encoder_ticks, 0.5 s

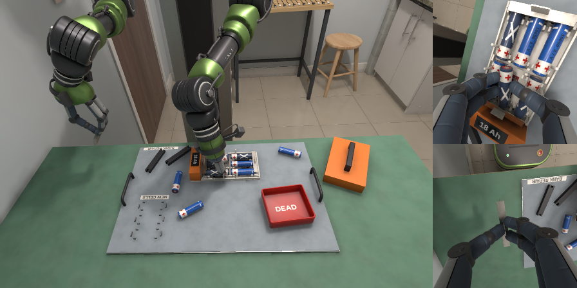R joints -5 -7 106 -35 -100 -91, 414 -241 150, 0 9 -100, -1 100 9, 0, tips 0 -8 145, 12 6 146, -12 7 146. L joints -26 8 71 -22 -70 -138, 437 81 38, -37 10 -92, 90 26 -34, 12, tips 0 15 144, 12 -14 146, -12 -14 146. Torso joints 819. Base. Camera 923 120 574, -71 -6 -70, -3 100 -6
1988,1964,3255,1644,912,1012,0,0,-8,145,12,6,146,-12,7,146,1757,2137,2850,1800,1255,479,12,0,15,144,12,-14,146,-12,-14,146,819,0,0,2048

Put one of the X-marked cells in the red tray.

1988,1964,3256,1644,912,1012,0,0,-2,142,12,1,144,-12,1,144,1736,2147,2864,1760,1190,482,0,0,8,142,12,-7,144,-12,-6,144,820,0,0,2048
